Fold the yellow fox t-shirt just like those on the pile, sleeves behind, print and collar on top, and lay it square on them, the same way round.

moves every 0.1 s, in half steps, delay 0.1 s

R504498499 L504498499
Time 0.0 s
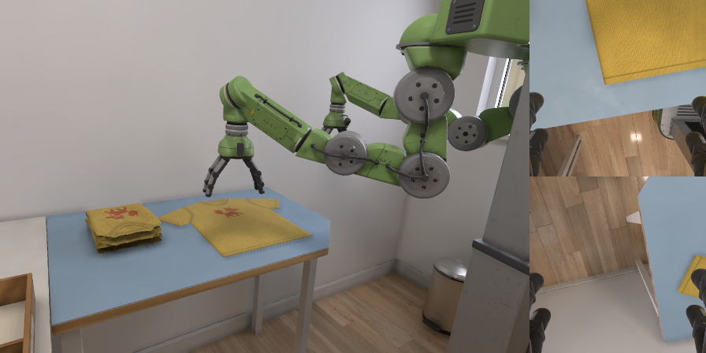C516 R573565575500600500407500465126t518426647i518574647m482574647r482426647e626517521 L485576468500600500594500535126t518574647i518426647m482426647r482574647e554541444

R504498499 B501498503
B503494510
B506489519
B510483529
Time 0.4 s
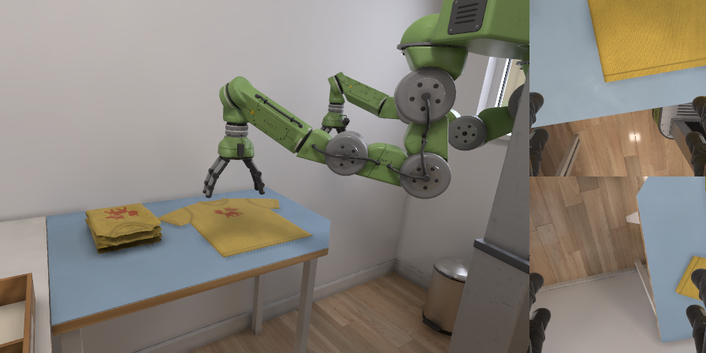C516 R571564575501600500407500463126t518426647i518574647m482574647r482426647e626517522 L486576466500600500593500537126t518574647i518426647m482426647r482574647e554541444

B513477538
B516471547
B519467555
B522464562
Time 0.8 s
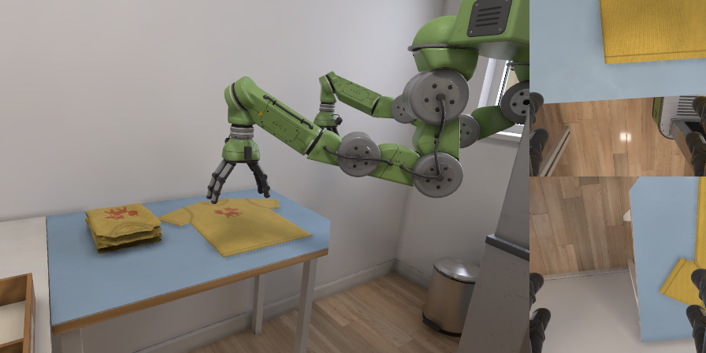C516 R562565575500600500413500451126t518426647i518574647m482574647r482426647e623517529 L490576457500600500587500548126t518574647i518426647m482426647r482574647e560541443

B524461567
B526458572
B527455576
B529454579
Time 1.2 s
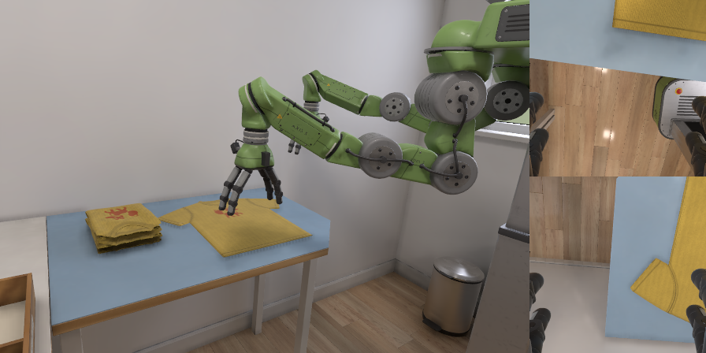C516 R545564573500600500425500434126t518426647i518574647m482574647r482426647e615517539 L500576442500600500575500566126t518574647i518426647m482426647r482574647e571541443

B529453581
B529453581
B528454579
B528455577
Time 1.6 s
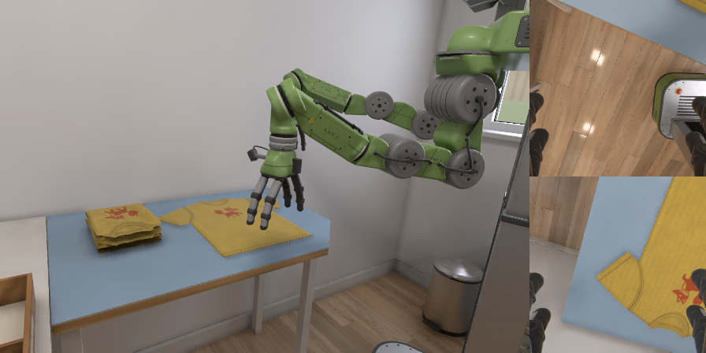C516 R528564566500600500443500418126t518426647i518574647m482574647r482426647e604517550 L516576428500600500557500582126t518574647i518426647m482426647r482574647e584541445

B527457574
B525459570
B522463564
B520467557
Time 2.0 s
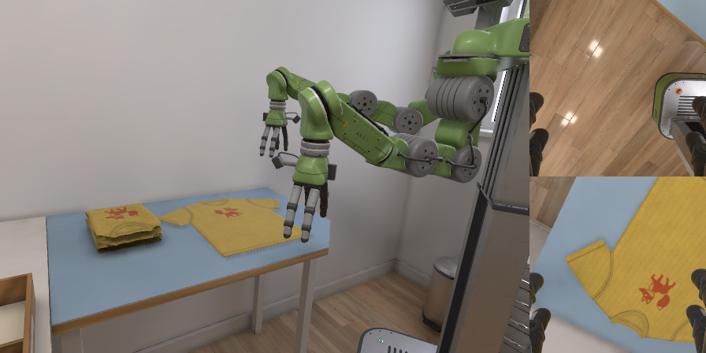C516 R513565555501600500462500408126t518426647i518574647m482574647r482426647e591516556 L532576418500600500538500592126t518574647i518426647m482426647r482574647e595541450

B517471549
B514475541
B511481532
B508487523
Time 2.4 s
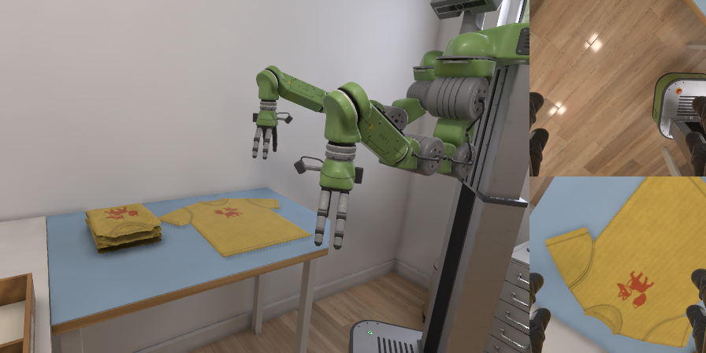C516 R506565547501600500475500403126t518426647i518574647m482574647r482426647e581517559 L543576414500600500525500597126t518574647i518426647m482426647r482574647e602541455

B504492513
hold
L504498499
hold
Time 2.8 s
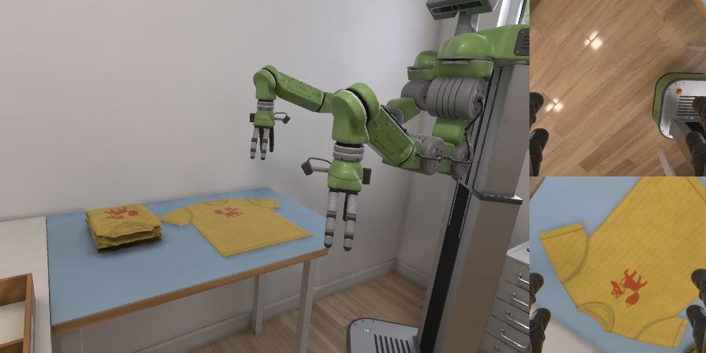C516 R504565545501600500479500402126t518426647i518574647m482574647r482426647e578517560 L546576413500600500521500598126t518574647i518426647m482426647r482574647e603541457

hold
hold
hold
B501496504
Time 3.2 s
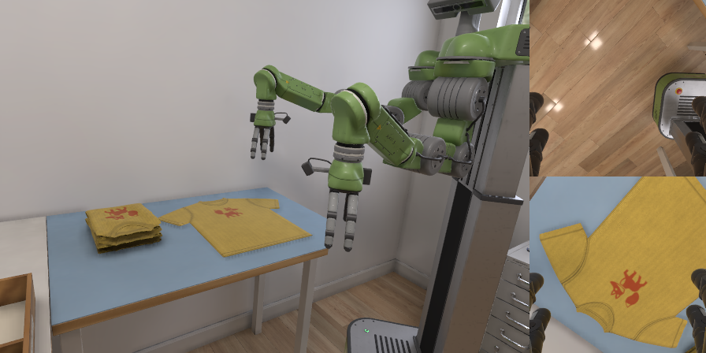C516 R504565545500600500479500402126t518426647i518574647m482574647r482426647e578517560 L546576413500600500521500598126t518574647i518426647m482426647r482574647e603541457

B504489514
B508480526
B513472536
B516464546
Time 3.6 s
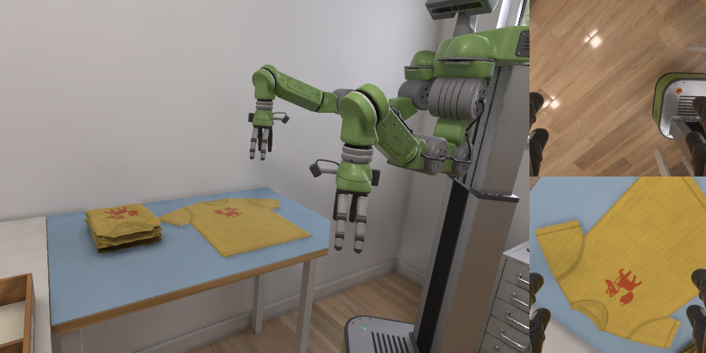C516 R502564542500600501484501401126t518426647i518574647m482574647r482426647e576517562 L551576412500600500516500599126t518574647i518426647m482426647r482574647e605541459

B519457555
B522451563
B525446569
B527443574
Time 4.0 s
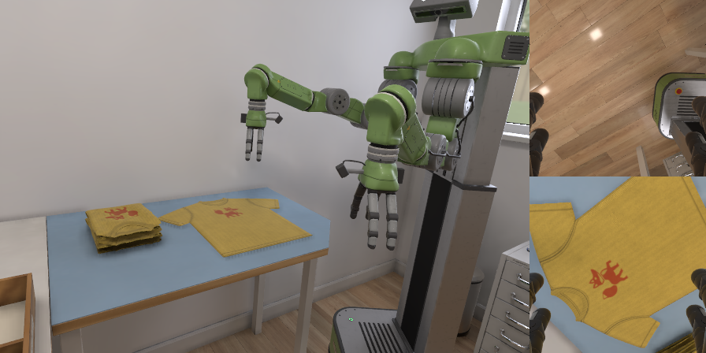C516 R496564536500600500501500400126t518426647i518574647m482574647r482426647e566517567 L566576417500600500499500600126t518574647i518426647m482426647r482574647e611541471

B528441577
B529441578
B528441578
B527442576
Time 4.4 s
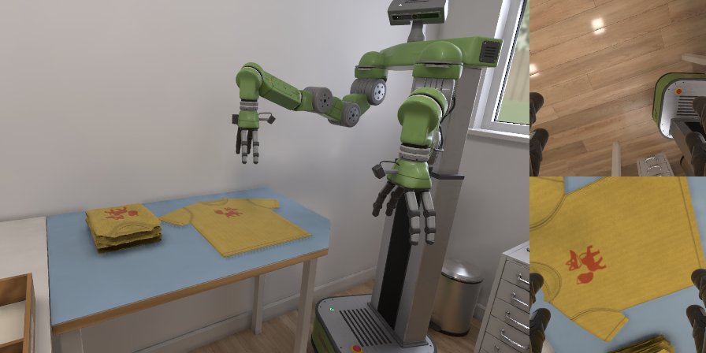C516 R489564524500600500524500403126t518426647i518574647m482574647r482426647e551516570 L586576425500600500476500597126t518574647i518426647m482426647r482574647e617541487

B526445571
B524450565
B520456558
B517462549
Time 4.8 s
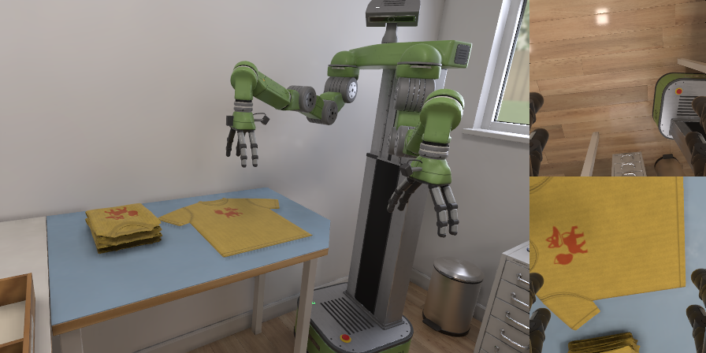C516 R486564513500600500544500410126t518426647i518574647m482574647r482426647e536516571 L601576436500600500456500590126t518574647i518426647m482426647r482574647e619541504

B513469539
B509477529
B506486518
hold
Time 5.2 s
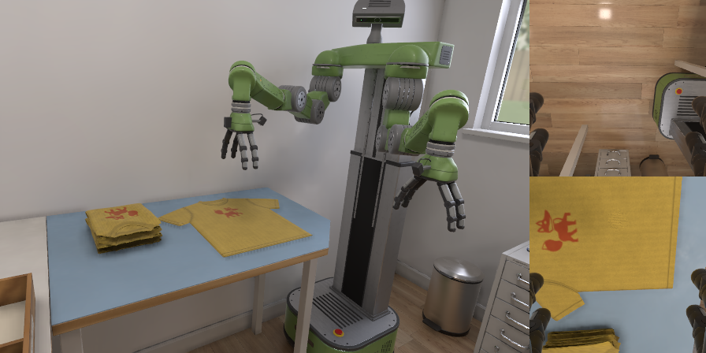C516 R485565507500600500554500416126t518426647i518574647m482574647r482426647e528517570 L608576443500600500446500584126t518574647i518426647m482426647r482574647e618541514

hold
hold
hold
hold
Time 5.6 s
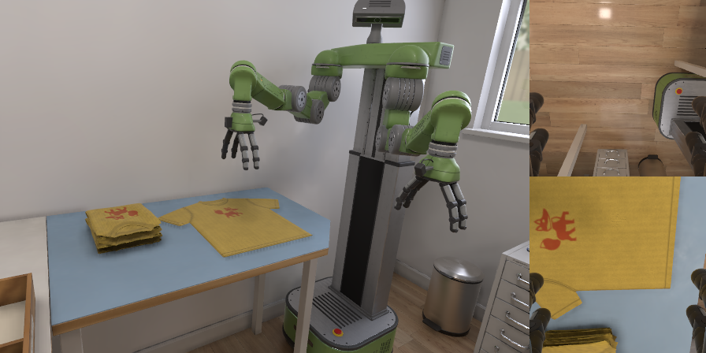C516 R486564506500600501554500416126t518426647i518574647m482574647r482426647e527517570 L609576443500600500446500584126t518574647i518426647m482426647r482574647e618541515

hold
hold
hold
hold
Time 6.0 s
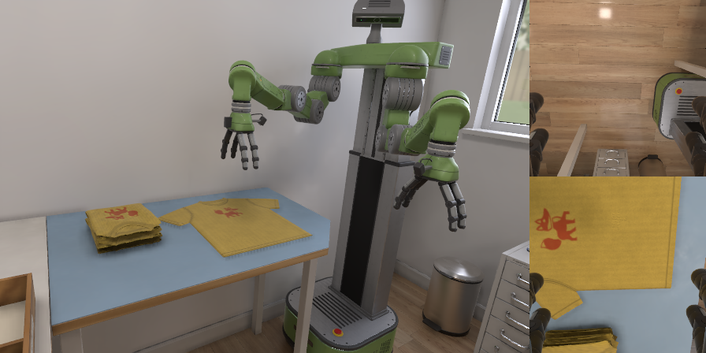C516 R485565507500600500554500416126t518426647i518574647m482574647r482426647e527517570 L608576443500600500446500584126t518574647i518426647m482426647r482574647e618541515

hold
R495506512500506500500t500503500i500497500m500497500r500503500 L484502509500506500500t500497500i500504500m500504500r500496500
R487512521500514500500t500509500i500491500m500491500r500509500 L465508515500514500500t500491500i500509500m500509500r500491500
R483518526500520500500t500512500i500488500m500488500r500512500 L451512519500520500500t500488500i500512500m500512500r500488500
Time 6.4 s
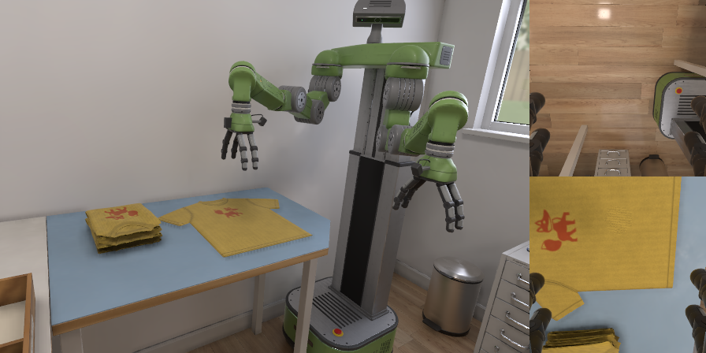C516 R485565507500600501551500414126t518428647i518571647m482571647r482429647e527517570 L606577444500600500449500586126t518572647i518429647m482429647r482571647e617541515

R481520527500520500500t500510500i500489500m500489500r500511500 L448514520500520500500t500490500i500511500m500511500r500489500
R479522527500522500500t500507500i500489500m500489500r500511500 L443514519500522500500t500493500i500511500m500511500r500489500
R480522529500524500500t500505500i500489500m500489500r500511500 L439516521498526501500t500494500i500511500m500511500r500489500
R478526532500526500500t500505500i500489500m500489500r500511500 L434518524499528502500t500495500i500511500m500511500r500489500
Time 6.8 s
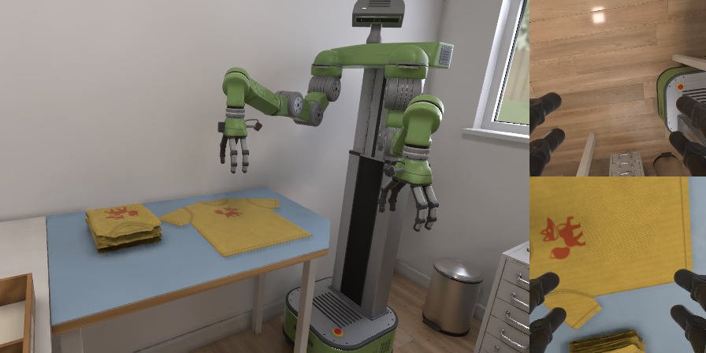C516 R480570513500600501537501407100t518441647i518557647m482557647r482443647e525522573 L594580447501600500463500593099t518559647i518443647m482443647r482557647e614544517

R475526535498528501500t500506500i500489500m500489500r500511500 L430518525501528502500t500494500i500511500m500511500r500489500
R476528537498530501500t500507500i500489500m500489500r500511500 L427520527500528500500t500493500i500511500m500511500r500489500
R474528537500532500500t500508500i500489500m500489500r500511500 L424520525500530500500t500492500i500511500m500511500r500489500
R472530538500532500500t500509500i500496500m500496500r500504500 L421520528501532502500t500491500i500505500m500505500r500495500
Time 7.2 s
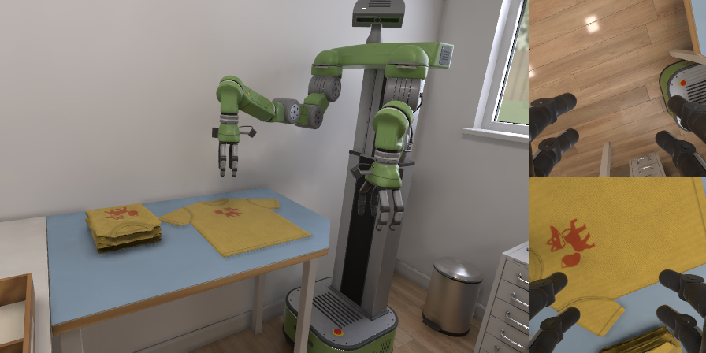C516 R474576519500600500515500401078t518449647i518543647m482543647r482457647e523529577 L578585452501600500484500599078t518551647i518457647m482457647r482543647e609548518

R470532538500532500500t500509500i500495500m500495500r500505500 L418520527501532502500t500491500i500505500m500505500r500495500e470508503
R472534538500532500500t500509500i500496500m500496500r500504500e490514509 L417522529501534502500t500491500i500504500m500504500r500496500e466510500
R470532540500534500500t500500499i500498499m500498499r500502499e492500509 L417522529499534502500t500501500i500503500m500503500r500497500e464514498
R470532540500534500500t500508499i500484497m500484497r500516497 L416524528499534502500t500492499i500516497m500516497r500484497
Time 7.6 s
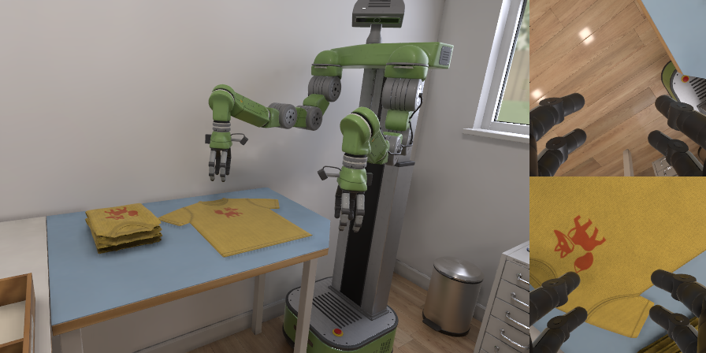C516 R468584527500600500491500400061t518460647i518537647m482537647r482463647e521534581 L560590457501600501510499600060t518540647i518463647m482463647r482537647e602550518

R469530541498534501500t500503500i500499500m500499500r500501500 L414522528499534502500t500497500i500501500m500501500r500499500
R470534540500534500500t500507499i500493499m500493499r500507499 L415522530501534502500t500496500
R470532540501534502500t500501500i500506501m500506501r500494501 L417522529500534500500r500507501
R470532538501534502500 L418522527498532501500
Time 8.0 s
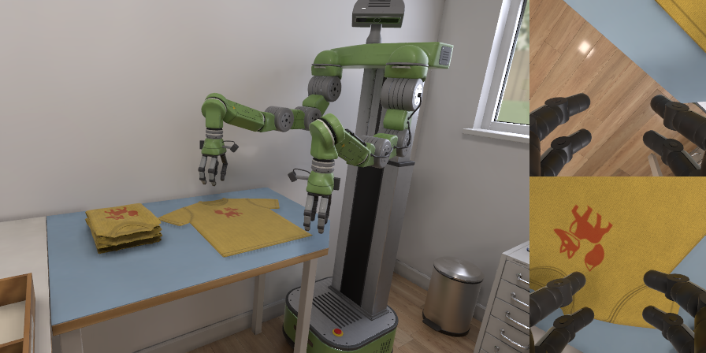C516 R461591535501600500465500406049t518465646i518530646m482530646r482470646e518538586 L541596463501600501535499594054t518536647i518466647m482466647r482534647e593552518

R472532538500532500500 L418522527499532502500
R472530538500532500500 L420522526499532504500
R474528537498530501500 L422520526499532502500
R475528535498530501500i500501500m500501500r500499500 L426518525499530502500
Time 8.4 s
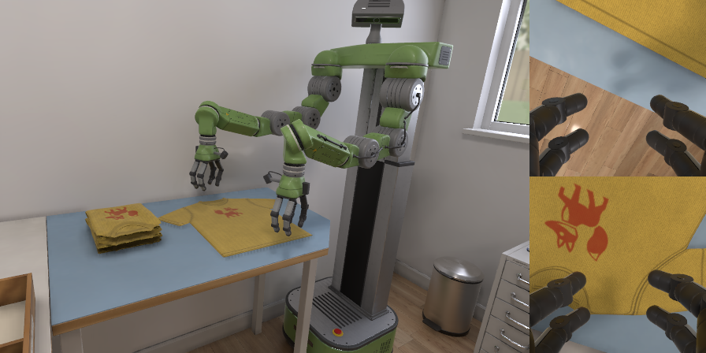C516 R454598543500600500443500418054t518465646i518535647m482535647r482465647e515542590 L523601469501600500557499582055t518536647i518465647m482465647r482536647e583553517

R477526534501528502500 L430518523499528502500
R478524532501526502500 L436518522501526502500
R478522530500526500500 L439516519501526502500
R479520527500524500500 L443514517499524502500e460476498
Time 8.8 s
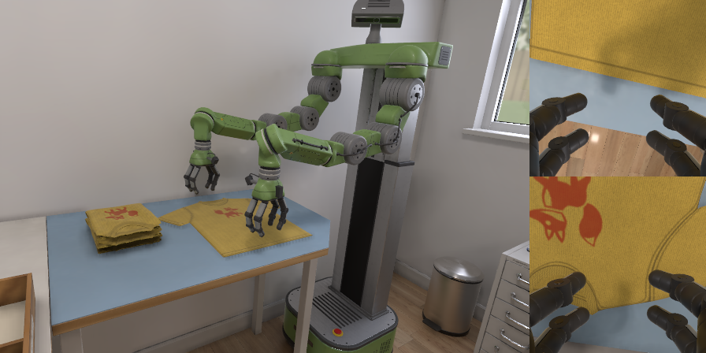C516 R448604550500600500427500431055t518465646i518535647m482535647r482465647e513546593 L508606473501600500573499569055t518536647i518465647m482465647r482536647e573551516

R482520524500520500500 L449514518499522502500
R486518523500518500500 L457512515499518502500
R489512520501516502500 L462508514499516502500
R495506512499510502500e495510504 L479502506e483488499
